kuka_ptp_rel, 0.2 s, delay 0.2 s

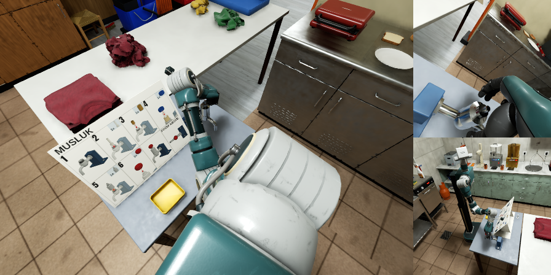R joints 16 7 35 105 -39 -102 54, 380 -502 156, -1 -1 -100, -26 -97 1, 64, tips 15 8 125, 24 85 126, 7 87 126, -10 40 66, -21 39 60. Torso joints 820. Base. Head -57 57. Camera 90 -63 728, 29 -45 -84, -84 -54 0

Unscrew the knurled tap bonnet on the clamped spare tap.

GRIP(55.1)
SET_thumb({thumb_x -1.0, thumb_y -1.1, thumb_z 0.0})
SET_index({index_x -0.1, index_y 0.3, index_z 0.0})
SET_middle({middle_x 0.0, middle_y -0.6, middle_z 0.1})
